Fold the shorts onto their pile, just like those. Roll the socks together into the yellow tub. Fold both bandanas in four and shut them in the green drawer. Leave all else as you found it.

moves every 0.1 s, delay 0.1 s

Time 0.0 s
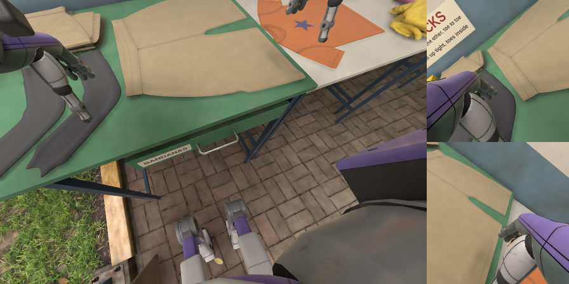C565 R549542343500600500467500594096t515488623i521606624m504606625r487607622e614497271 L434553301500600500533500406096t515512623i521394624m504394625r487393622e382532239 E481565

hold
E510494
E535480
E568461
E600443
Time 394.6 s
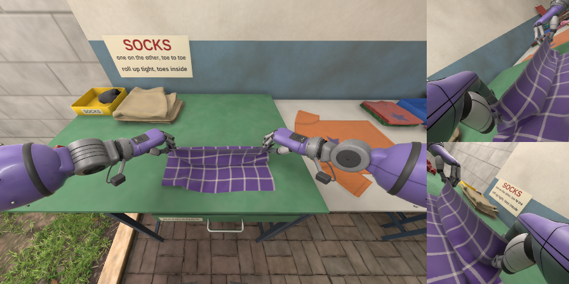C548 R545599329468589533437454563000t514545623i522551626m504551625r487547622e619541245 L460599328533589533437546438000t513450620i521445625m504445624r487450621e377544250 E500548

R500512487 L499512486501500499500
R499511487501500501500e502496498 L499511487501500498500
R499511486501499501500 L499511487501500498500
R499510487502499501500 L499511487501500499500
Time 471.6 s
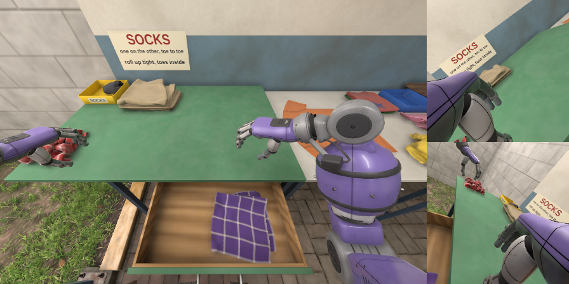C548 R525580314478597513417474549051t515514625i521580625m504580626r487581622e574595253 L393584315509595531474532409052t515486624i521420626m504420626r487420622e373511214 E500548

L479508499504487500500
L481508500504488500500
L480509500504488500500
L480511498503487500500
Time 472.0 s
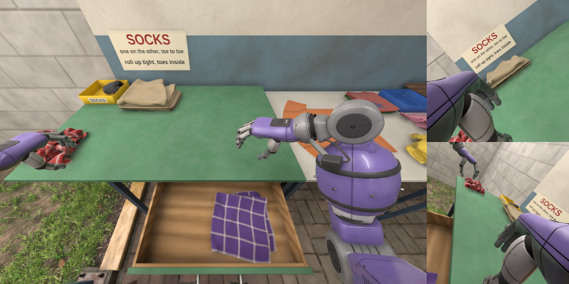C548 R525580314478597513417474549051t515514625i521580625m504580626r487581622e574595253 L384587315503593538492538408052t515486624i521420626m504420626r487420622e374510214 E500548

L481511498503487500500
L482511498504488501500
L483511497504488501500
L483513496504487500500
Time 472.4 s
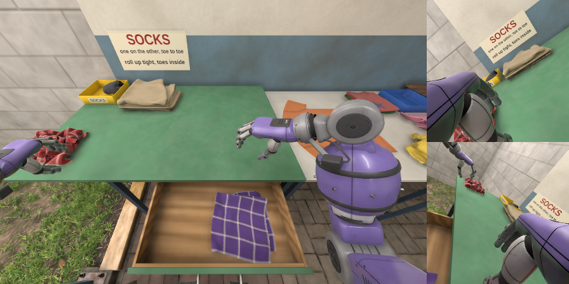C548 R525580314478597513417474549051t515514625i521580625m504580626r487581622e574595253 L375592315495590543509543410052t515486624i521420626m504420626r487420622e373511216 E500548

L484512496504488500500
L491507497502493500500
L497502499
hold
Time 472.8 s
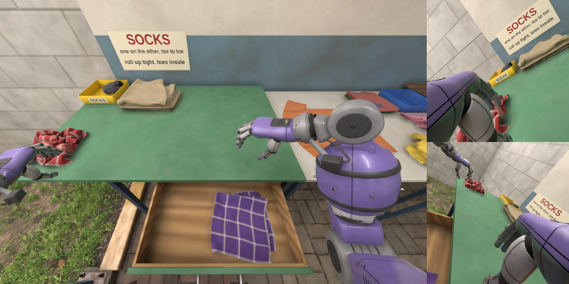C548 R525580314478597513417474549051t515514625i521580625m504580626r487581622e574595253 L368596313488588546523547415052t515486624i521420626m504420626r487420622e372513218 E500548

hold
L493502501501505504500
L486503502501510507500
L483504501501512508500
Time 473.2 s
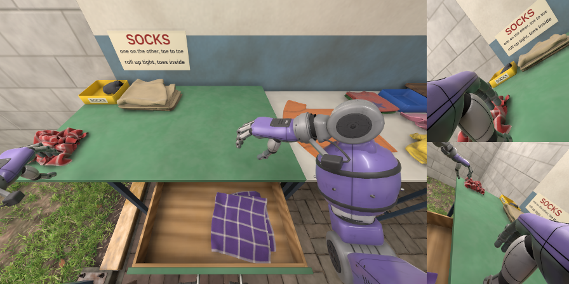C548 R525580314478597513417474549051t515514625i521580625m504580626r487581622e574595253 L366597314487587547517549414052t515486624i521420626m504420626r487420622e372514218 E500548

L484504501502512508500e499510495
L486505502502512508500
L487505502501512508500
L488505502501512509500
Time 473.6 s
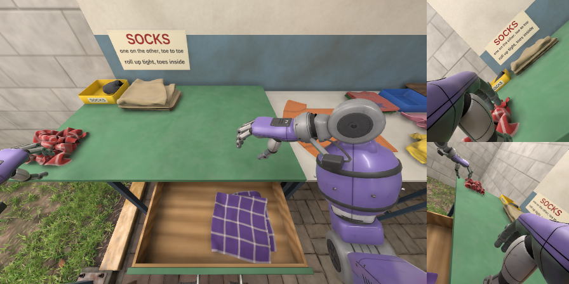C548 R525579314478597513417474549051t515514625i521580625m504580626r487581622e574595254 L359598315485584552495551414052t515486624i521420626m504420626r487420622e372518217 E500548

L489506502502512508500
L491506503502511507500
L491507503502510506500
L492507504503510505500
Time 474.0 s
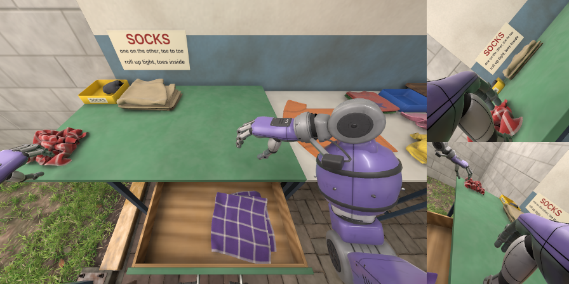C548 R525579314478597513417474549051t515514625i521580625m504580626r487581622e574595254 L355600316485581556475552418052t515486624i521420626m504420626r487420622e371521220 E500548

L492507504503509505500
L493507505503509505500
L494508506503509505500
L494509507503508505500
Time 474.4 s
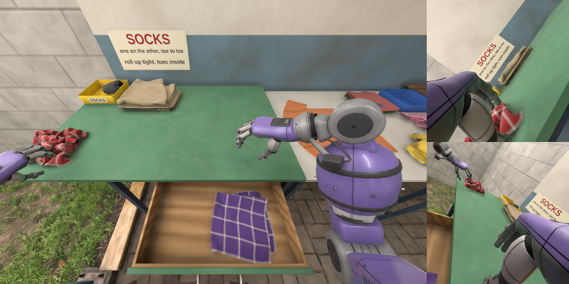C548 R525579314478597513417474549051t515514625i521580625m504580626r487581622e574595254 L351603318488578562459553426052t515486624i521420626m504420626r487420622e371527225 E500548

L495509506503508505500
L498505504502505504500
hold
R500500500 L500500500500500500500
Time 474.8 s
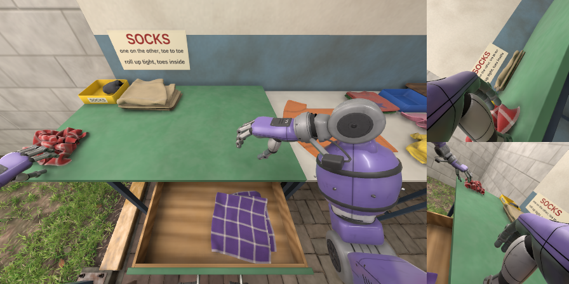C548 R525579314478597513417474549051t515514625i521580625m504580626r487581622e574595253 L350606320489574566449553432052t515486624i521420626m504420626r487420622e371534228 E500548

hold
hold
L498501503t500501500i500499500m500499500r500498500
L495502507t500502500i500498500m500498500r500497500
L495502508t500502500i500498500
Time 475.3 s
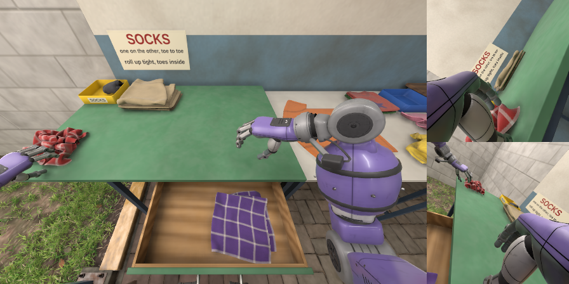C548 R525579314478597513417474549051t515514625i521580625m504580626r487581622e574595254 L350607321489575566450553432052t515487624i521420626m504420626r487419622e371535229 E500548

L497501508
L499501508
L499501508t501502500
L501501508
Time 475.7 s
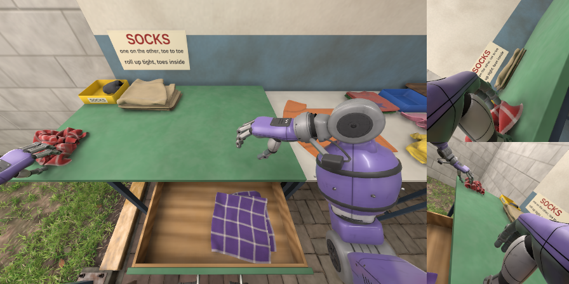C548 R525579314478597513417474549051t515514625i521580625m504580626r487581622e574595254 L348607324489575566450553432055t514488624i521418626m504418626r487417622e372538231 E500548

L501500509
L501501509t501502500
L501501508
L503501508
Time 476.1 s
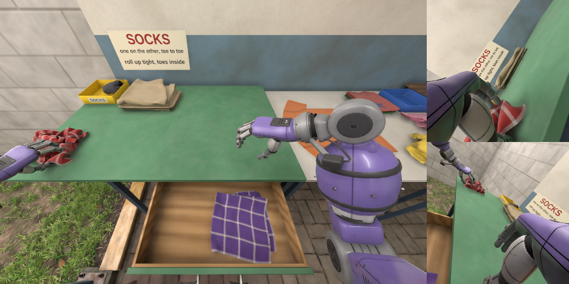C548 R525579314478597513417474549051t515514625i521580625m504580626r487581622e574595254 L348607328489575566450553432056t515488624i521418626m504418626r487417622e372539233 E500548

L503501508
Lt502501501
hold
hold
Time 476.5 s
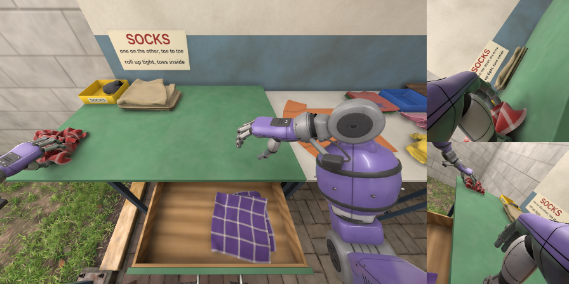C548 R525579314478597513417474549051t515514625i521580625m504580626r487581622e574595254 L349607330489575566449553432056t514489624i521418626m504418626r487417622e372540234 E500548

L501501504
L502501507t503502500
L504501508
L504500507t503501499
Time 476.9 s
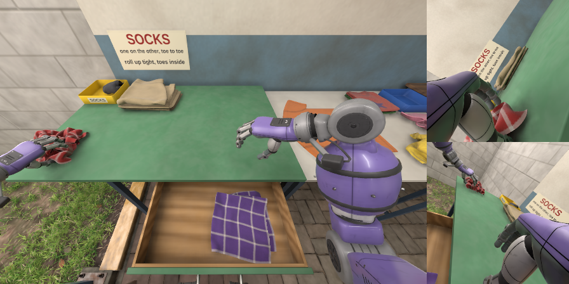C548 R525579314478597513417474549051t515514625i521580625m504580626r487581622e574595254 L350607332489575566450553431056t515489625i521418626m504418626r487417622e373541235 E500548

L505500506
L505500505
L505500504
L506500503t501500500
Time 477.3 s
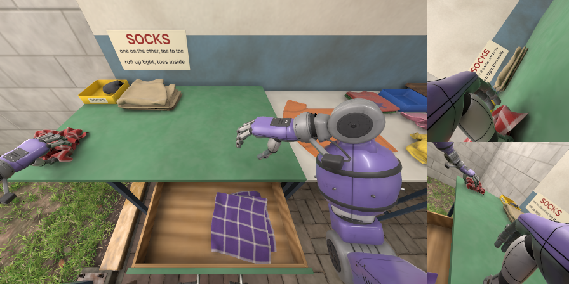C548 R525579314478597513417474549051t515514625i521580625m504580626r487581622e574595254 L352607335489575566450553432057t516490624i521418626m504418626r487417622e373541236 E500548

L507500502
L507500501
L508500501t500500501
L508500501
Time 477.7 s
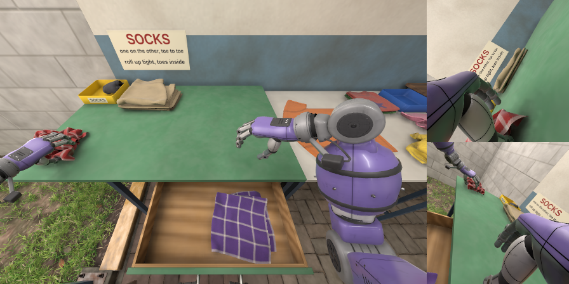C548 R525579314478597513417474549051t515514625i521580625m504580626r487581622e574595254 L355607335489575566450553432057t516489624i521418626m504418626r487417622e373541235 E500548

L506500500t499500501
L502500500
hold
Lt500499500
L501500500t500499499
